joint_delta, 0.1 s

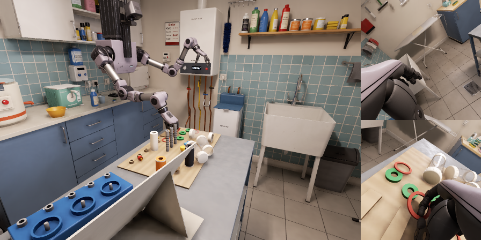R joints 37 2 59 8 -67 -1, 660 -271 35, -13 10 -99, 99 1 -13, 0, tips 15 38 108, 21 53 109, 5 44 64, -12 42 57, -27 39 52. L joints 57 26 95 27 -115 2, 592 425 424, 0 0 -100, -100 0 0, 96, tips 15 12 123, 26 -105 124, 5 -106 125, -16 -106 122, -40 -102 103. Torso joints 795. Base. Camera 1195 -1240 496, -41 85 -33, 90 44 1

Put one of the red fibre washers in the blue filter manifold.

R510502577499413511500t501504498i500496498m500501499r500501499l500500499
